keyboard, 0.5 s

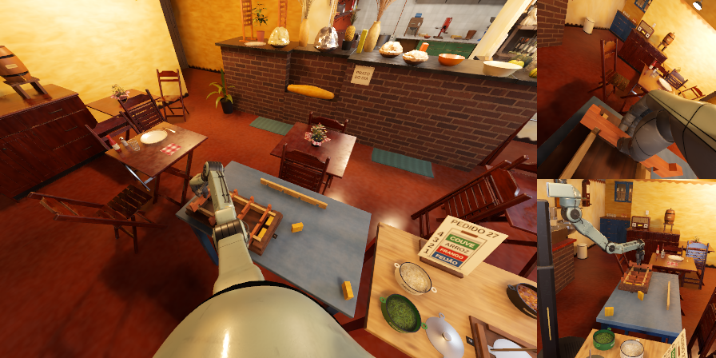R -359 766 618, 0 100 0, -88 0 48, 8, tips 20 42 148, 31 70 150, 9 70 149, -14 52 67. Base. Head -7 46. Camera 887, 0 72 69, 100 0 0

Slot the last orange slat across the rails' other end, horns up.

> f7 i3 j1 x8
